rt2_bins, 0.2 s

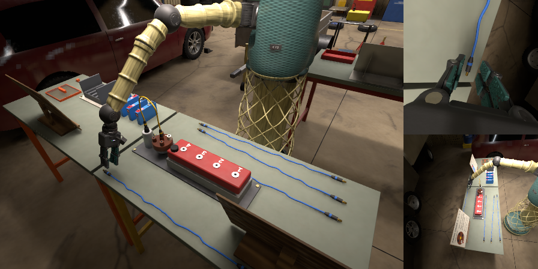R 977 -572 73, 35 -5 -93, 90 -24 36, 35. Camera 1478 141 815, -71 -33 -63, -40 92 -4

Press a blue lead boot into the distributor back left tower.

0 132 126 115 123 132 132 176
